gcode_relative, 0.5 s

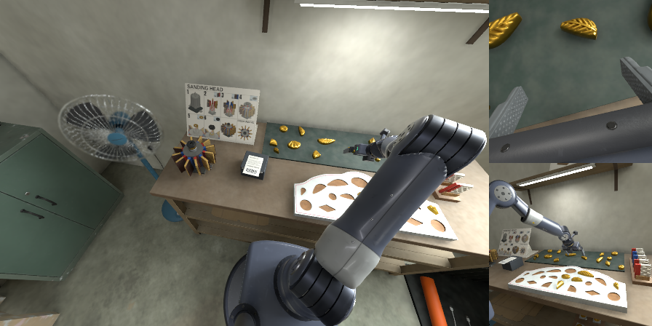R 657 -289 89, 58 -3 -81, -4 -100 1, 110. Base. Camera 15 167 707, 60 12 -79, 19 -98 0

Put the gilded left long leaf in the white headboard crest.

G91 G1 X113.1 Y84.1 Z-5.2 A0.4 B4.6 C5.9 S110.0
